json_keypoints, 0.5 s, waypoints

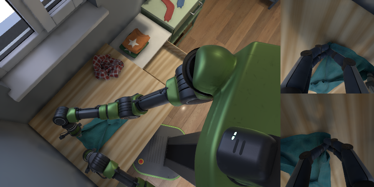R 602 0 817, 17 7 -98, 80 -59 9, 0, tips 0 -3 145, 12 0 145, -12 5 148. L 448 108 820, 0 0 -100, 99 -12 0, 0, tips 0 6 146, 12 -5 148, -12 -6 147. Base. Camera 235 4 1918, 3 -28 -96, -98 -20 3
{"right": {"points": [582.6, -8.0, 935.0, 594.4, 6.1, 816.0, 610.4, -5.7, 817.9], "thumb": [0.0, -3.5, 144.6], "index": [11.5, -0.4, 144.9], "middle": [-11.5, 5.4, 147.7]}, "left": {"points": [448.2, 108.1, 940.1, 457.9, 106.9, 820.1, 438.1, 109.3, 820.2], "thumb": [0.0, 5.7, 145.8], "index": [11.5, -4.5, 147.9], "middle": [-11.5, -6.0, 147.4]}, "base": [0.0, 0.0, 0.000]}

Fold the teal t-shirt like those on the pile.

{"right": {"points": [584.5, -5.9, 939.5, 604.3, 13.1, 822.2, 620.3, 1.2, 824.7], "thumb": [0.0, 20.4, 129.7], "index": [11.5, -17.0, 135.0], "middle": [-11.5, -18.2, 134.3]}, "left": {"points": [441.0, 112.4, 945.1, 453.2, 115.8, 825.3, 433.2, 117.5, 825.0], "thumb": [0.0, -21.7, 128.1], "index": [11.5, 18.9, 134.3], "middle": [-11.5, 16.9, 134.9]}}
